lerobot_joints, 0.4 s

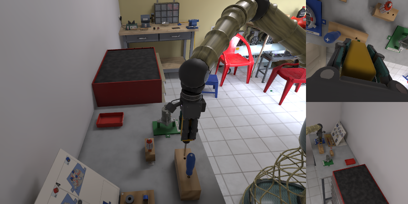R joints 125 1 62 82 -50 -72 51, 724 213 232, 1 0 -100, 26 -96 0, 42. Torso joints 573. Camera 729 699 695, 20 -79 -57, -98 -22 -4
{"j1.pos": 125.0, "j2.pos": 1.1, "j3.pos": 61.6, "j4.pos": 82.4, "j5.pos": -50.0, "j6.pos": -72.4, "j7.pos": 50.6, "grip.pos": 37, "t1.pos": 572.6}

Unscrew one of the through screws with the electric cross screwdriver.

{"j1.pos": 122.6, "j2.pos": 5.5, "j3.pos": 62.3, "j4.pos": 78.2, "j5.pos": -52.4, "j6.pos": -77.0, "j7.pos": 34.9, "grip.pos": 28, "t1.pos": 573.0}
